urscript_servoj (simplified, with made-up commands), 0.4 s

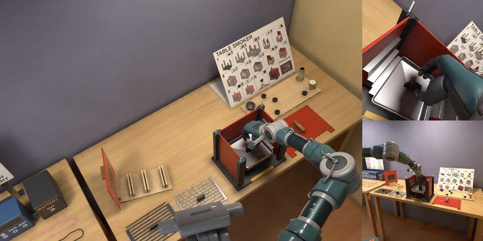R joints 94 44 -123 76 106 -24 -8, 664 -206 153, 2 0 -100, 85 53 2, 34, tips 15 22 124, 23 71 125, 7 71 125, -10 40 64, -21 39 58. Torso joints 787. Base. Camera -167 -7 1477, 59 6 -81, -2 -100 -9
servoj([1.6470, 0.7678, -2.1490, 1.3283, 1.8498, -0.4126, -0.1356])
rq_move(165)
set_thumb([0.015, 0.022, 0.124])
set_index([0.023, 0.071, 0.125])
set_middle([0.007, 0.071, 0.125])
set_ring([-0.010, 0.040, 0.064])
set_little([-0.021, 0.039, 0.058])
set_torso([0.787])
set_base([0.000, 0.000, 0.0000])

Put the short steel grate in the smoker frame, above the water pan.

servoj([1.8665, 0.8150, -2.1685, 1.5278, 1.7218, -0.5534, 0.1127])
rq_move(163)
set_index([0.023, 0.072, 0.125])
set_middle([0.007, 0.072, 0.125])
set_ring([-0.010, 0.040, 0.066])
set_little([-0.021, 0.039, 0.060])
set_torso([0.786])
set_base([0.000, 0.000, 0.0004])
